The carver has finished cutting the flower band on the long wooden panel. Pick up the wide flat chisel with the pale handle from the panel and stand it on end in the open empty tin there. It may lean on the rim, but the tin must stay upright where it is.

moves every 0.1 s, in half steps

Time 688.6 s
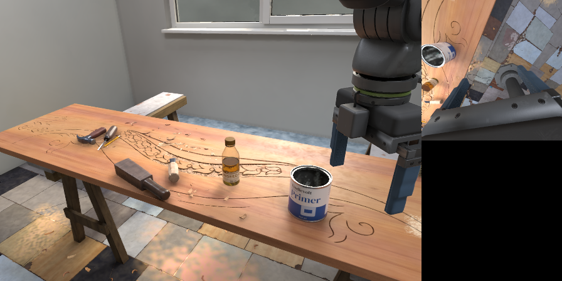C526 R552567340500600500524500403110

R500500500500500500460
R495502505500498500460
R487502512500496500460
R474506529502494498500
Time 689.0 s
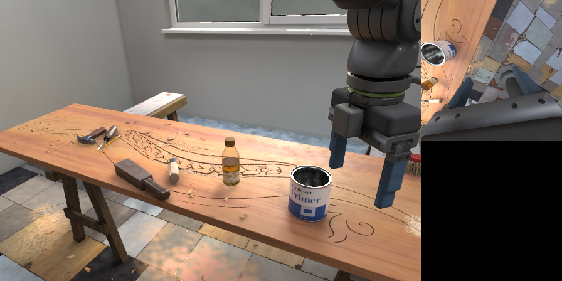C526 R550568341500600500525500403080

R458510547502490498471
R441516561502484498500
R428518575502480498500
R420520582504478499500
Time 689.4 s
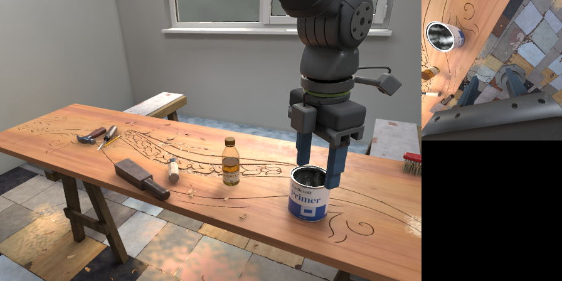C526 R537571355501600502536501407062

R417522587504476499500
R420522584505476497500
R422522584505476497500
R420524584505474497500
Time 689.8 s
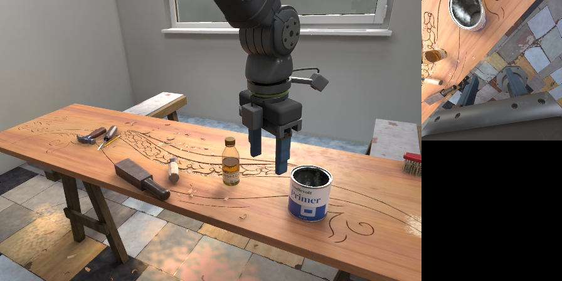C526 R521575372503600505552503414062

R419526586504474499500
R419526586504472499500
R421526586507472497500
R421528586507470497500
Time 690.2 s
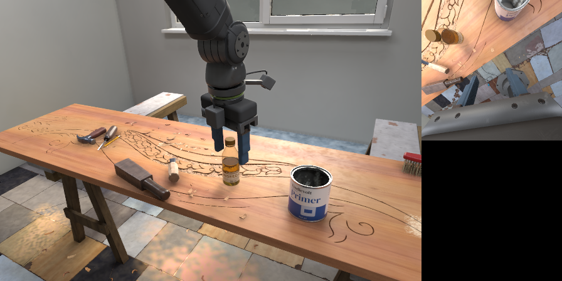C526 R505581390504600509568504427062

R420530584507468497500
R422532582505466497500
R424532582507466497500
R426534585507464497500
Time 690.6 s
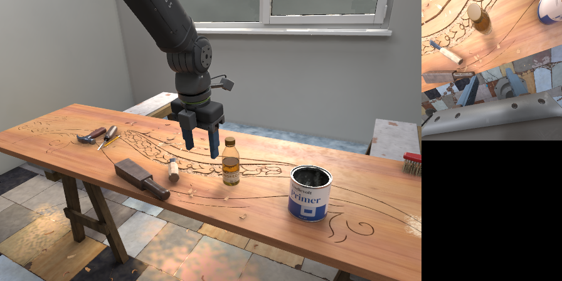C526 R491587405503599513582505443062

R429534579507462495500
R432536574507460495500
R439536567507458497500
R449536561509458498500
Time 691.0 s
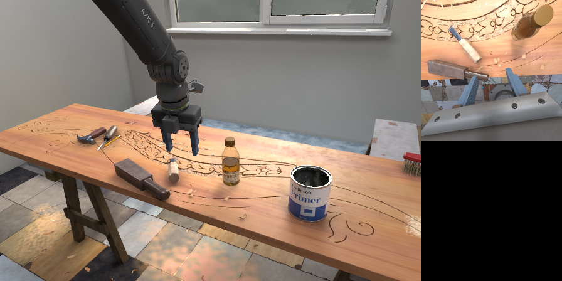C526 R476595422501598518596504471062

R457538552509460496500
R463538543507460495500
R472534537507462495500
R480532529507464497500
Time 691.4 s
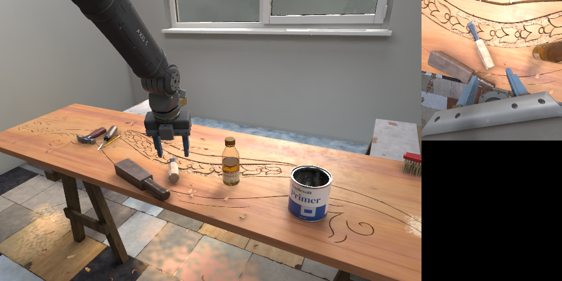C526 R468602431499597523600502499062

R486530520507468497500
R491522513505474497500
R496514507502484498500
R499506504502492500500
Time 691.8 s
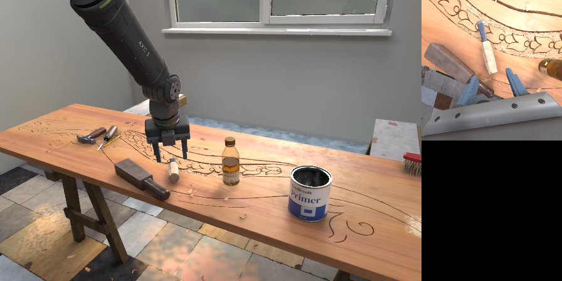C526 R467607433496597525599500515062

R500502500
R500500498500500500500
hold
R500500500
R499510504
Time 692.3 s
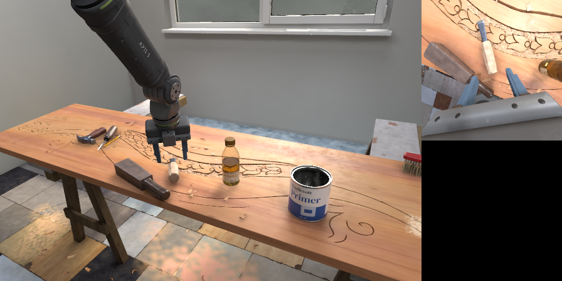C526 R467607433496597526599500516062

R496526507
R495548513
R494570519
R496572520500498500500
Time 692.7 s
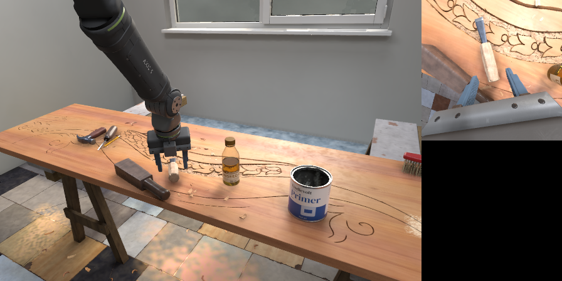C526 R466618436496597525599500516062

R497558516
R498536510
R499524506
R499512504
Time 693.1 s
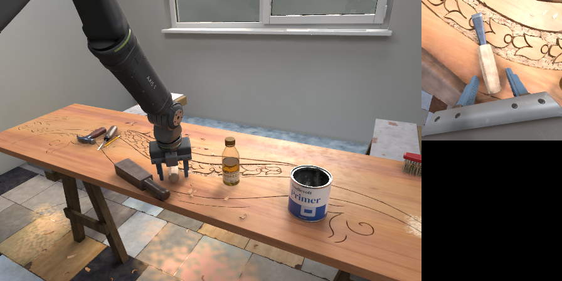C526 R466625438496597525599500517062

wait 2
R500500500500500500460
R500500500500500500460
R500500500500500500460
hold
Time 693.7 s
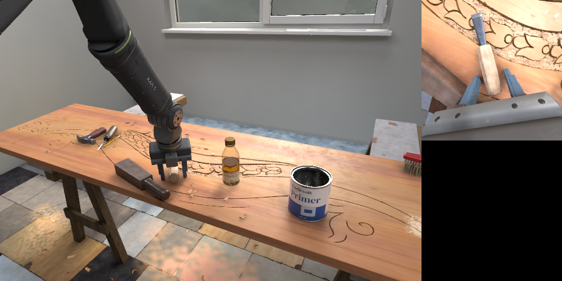C526 R466625438496597525599500517043

R500500500500500500460
R500500500500500500490
R500500500500500500490
R500500500500500500490
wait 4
R500494500
R500488500
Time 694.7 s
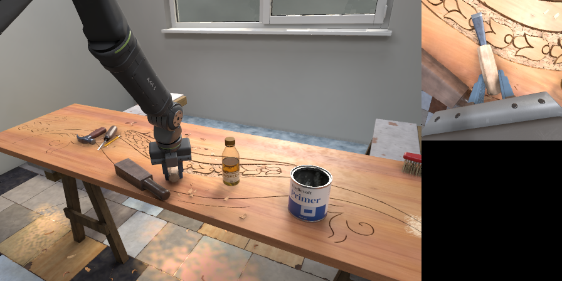C526 R466625438496597525599500517030

R502474500
R502458498
R507428497498500498500
R509404494495498497500
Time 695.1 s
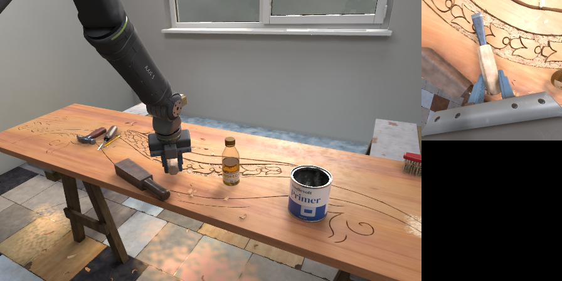C526 R466617438496597525599500517030

R518392489487494493500
R526388485479492492500
R535388481472490488500
R542392474466490485500
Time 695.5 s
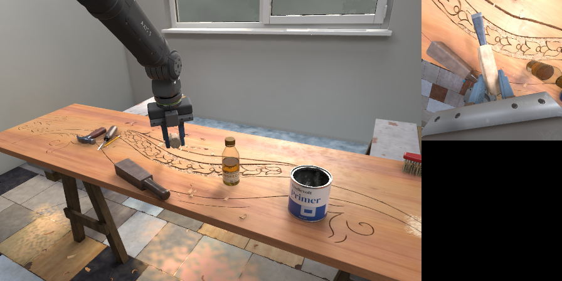C526 R471594435501599512597497522030

R553396470465488483500
R560402467465486483500
R568406465463486482500
R575412462463488482500
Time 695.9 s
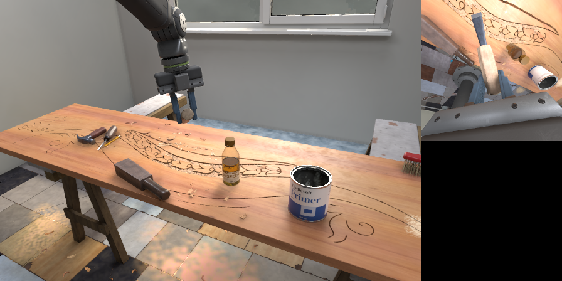C526 R483574428512598488594492532030

R584420458463488482500
R591426453463486482500
R597438453462486484500
R602448451462486484500
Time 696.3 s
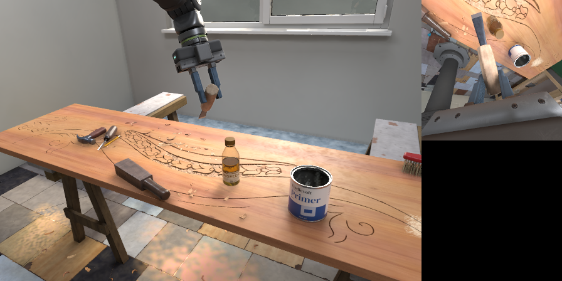C526 R500559419525590465590491543030

R606460450463488482500
R606470448465488483500
R613484447463486482500
R608496449463486482500
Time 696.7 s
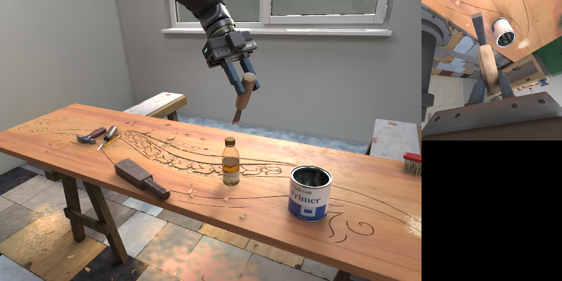C526 R522552409539576447585493553030

R610508449463486482500
R608520449466486485500
R606536452470488486500
R599546457476490489500
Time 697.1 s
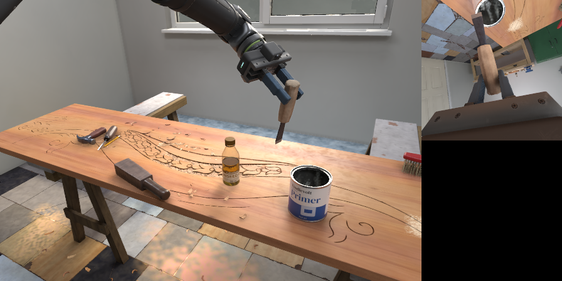C526 R544556398551557435579498561030

R581552465483494492500
R563550472491496496500
R540538482
R527526489
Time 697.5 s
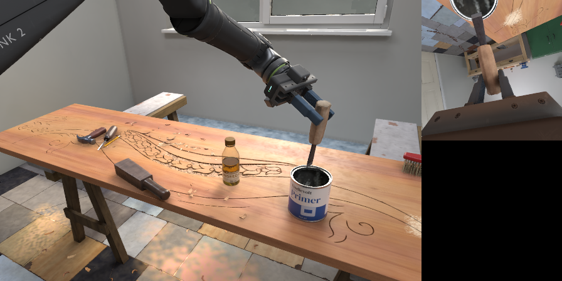C526 R557565392555549432578500563030

R511512496
hold
hold
hold
R500510500
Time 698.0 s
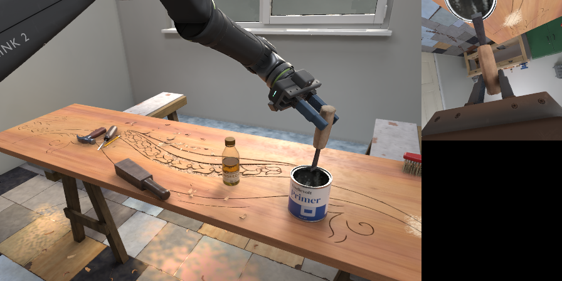C526 R559567392555549433577500563030

R500526500
R502552498
R503574496
R504592493
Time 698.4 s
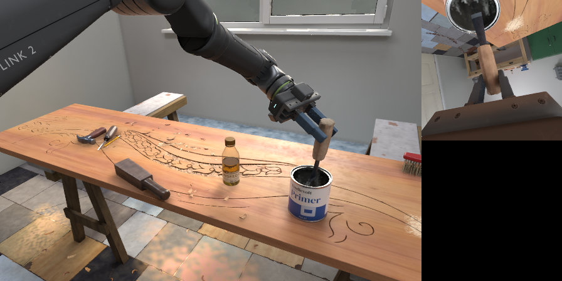C526 R559576391555549432578500563030

R506592493
R506578493
R505554495
R503532495
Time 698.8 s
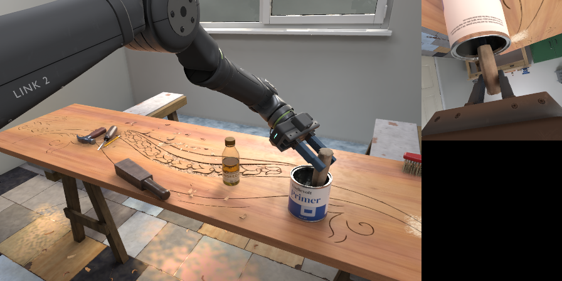C526 R560592390555549432578500563030

R503522496
R502512498
R502506498
hold
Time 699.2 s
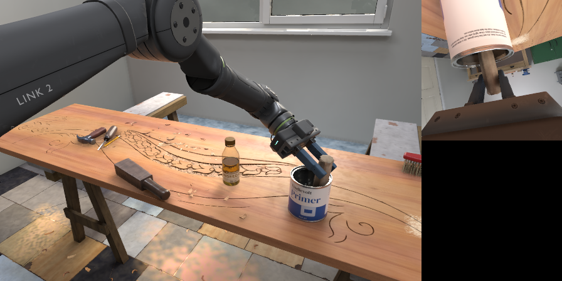C526 R561595390555549433577500563030

hold
R500500500
hold
R500500500500500500532
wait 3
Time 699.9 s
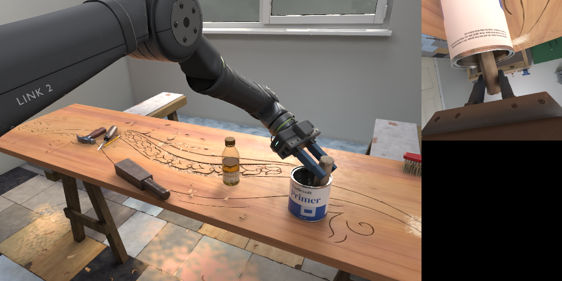C526 R561595389555549433577500563038

hold
hold
R500500502
R494494507
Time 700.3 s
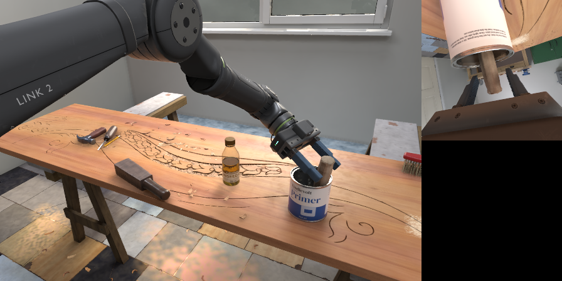C526 R561595390555549433577500563062

R487486516
R473468531
R465450542
R459426549
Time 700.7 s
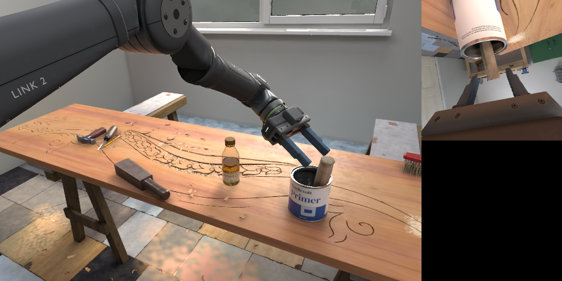C526 R555587396555549433577500563062

R462412545
R467408542
R476422528
R484444517
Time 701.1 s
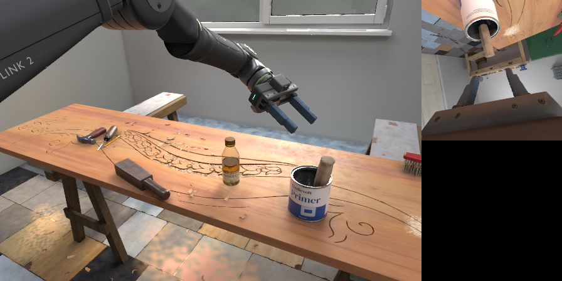C526 R549570404555550433577500563062

R492462509
R497484504
hold
hold
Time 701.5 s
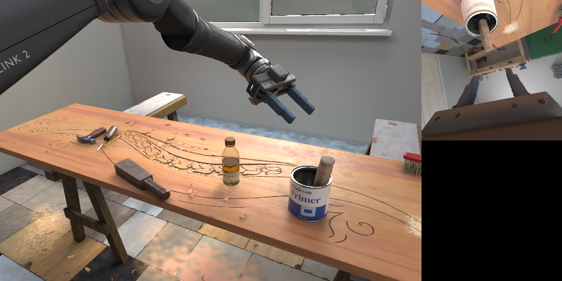C526 R548567405555549433577500563062

hold
hold
hold
hold
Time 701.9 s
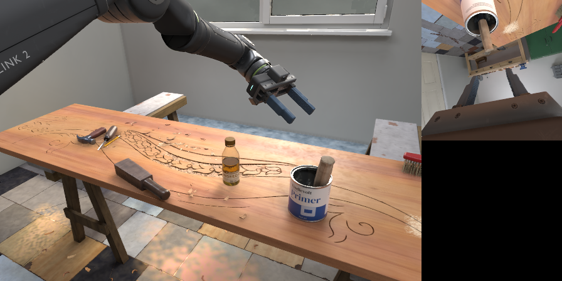C526 R548567405555549433577500563062

hold
hold
hold
hold
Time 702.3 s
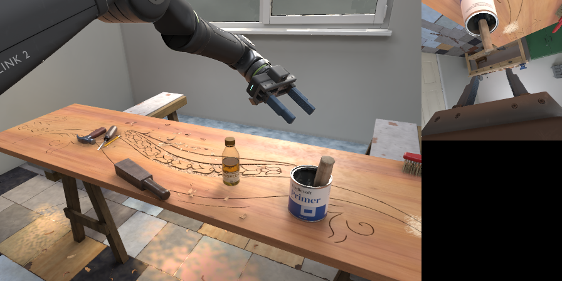C526 R548567405555549433577500563062

done
